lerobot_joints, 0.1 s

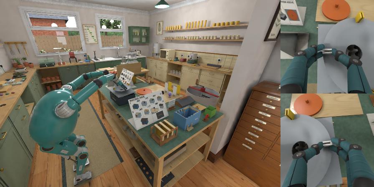R joints 148 18 -117 48 108 -58 148, 724 78 212, 62 1 -79, 3 -100 0, 16, tips 0 -17 144, 12 18 146, -12 14 146. L joints 114 76 -66 87 -105 73 -47, 704 298 210, 61 1 -79, 3 -100 1, 16, tips 0 17 145, 12 -15 146, -12 -17 147. Torso joints 368. Base. Camera 206 -1215 792, 45 78 -43, 87 -50 -1
{"right_j1.pos": 148.0, "right_j2.pos": 18.3, "right_j3.pos": -116.9, "right_j4.pos": 47.9, "right_j5.pos": 107.9, "right_j6.pos": -58.5, "right_j7.pos": 147.8, "right_grip.pos": 12, "right_thumb_x.pos": 0.0, "right_thumb_y.pos": -16.7, "right_thumb_z.pos": 144.5, "right_index_x.pos": 11.5, "right_index_y.pos": 17.5, "right_index_z.pos": 146.2, "right_middle_x.pos": -11.5, "right_middle_y.pos": 14.3, "right_middle_z.pos": 145.9, "left_j1.pos": 113.6, "left_j2.pos": 75.5, "left_j3.pos": -66.1, "left_j4.pos": 87.2, "left_j5.pos": -105.0, "left_j6.pos": 72.6, "left_j7.pos": -47.0, "left_grip.pos": 13, "left_thumb_x.pos": 0.0, "left_thumb_y.pos": 17.2, "left_thumb_z.pos": 144.7, "left_index_x.pos": 11.5, "left_index_y.pos": -14.7, "left_index_z.pos": 146.0, "left_middle_x.pos": -11.5, "left_middle_y.pos": -17.0, "left_middle_z.pos": 146.6, "t1.pos": 368.2, "forward.pos": 0.0, "left.pos": 0.0, "turn_left.pos": 0.0}

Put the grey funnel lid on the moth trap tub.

{"right_j1.pos": 146.8, "right_j2.pos": 18.2, "right_j3.pos": -116.7, "right_j4.pos": 48.4, "right_j5.pos": 107.5, "right_j6.pos": -58.3, "right_j7.pos": 148.1, "right_grip.pos": 1, "right_thumb_x.pos": 0.0, "right_thumb_y.pos": -4.4, "right_thumb_z.pos": 139.6, "right_index_x.pos": 11.5, "right_index_y.pos": 6.4, "right_index_z.pos": 142.1, "right_middle_x.pos": -11.5, "right_middle_y.pos": 9.2, "right_middle_z.pos": 144.3, "left_j1.pos": 112.0, "left_j2.pos": 75.6, "left_j3.pos": -66.3, "left_j4.pos": 87.4, "left_j5.pos": -104.9, "left_j6.pos": 71.3, "left_j7.pos": -47.3, "left_grip.pos": 1, "left_thumb_x.pos": 0.0, "left_thumb_y.pos": 3.7, "left_thumb_z.pos": 139.6, "left_index_x.pos": 11.5, "left_index_y.pos": -7.3, "left_index_z.pos": 143.0, "left_middle_x.pos": -11.5, "left_middle_y.pos": -3.8, "left_middle_z.pos": 141.6, "t1.pos": 368.2, "forward.pos": 0.1, "left.pos": 0.0, "turn_left.pos": 0.0}
